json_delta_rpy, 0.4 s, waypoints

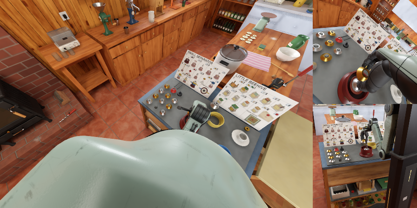R 493 -17 199, 0 1 -100, 100 -6 0, 51, tips 19 21 149, 31 91 150, 8 91 149, -13 51 68. Base. Camera 89 34 852, 45 26 -85, 50 -87 0

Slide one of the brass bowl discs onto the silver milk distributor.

{"arm": {"position": {"x": -1.0, "y": -34.0, "z": 0.0}, "rotation": {"roll": -0.8, "pitch": 0.2, "yaw": -3.4}, "grip": 0.32, "thumb": {"thumb_x": 1.3, "thumb_y": 8.5, "thumb_z": -0.9}, "index": {"index_x": -0.7, "index_y": -5.4, "index_z": -0.6}, "middle": {"middle_x": 0.0, "middle_y": -4.1, "middle_z": -0.8}, "ring": {"ring_x": 0.0, "ring_y": 0.0, "ring_z": -0.1}}, "base": {"forward": -0.2, "left": 0.0, "turn_left": 0.0}}
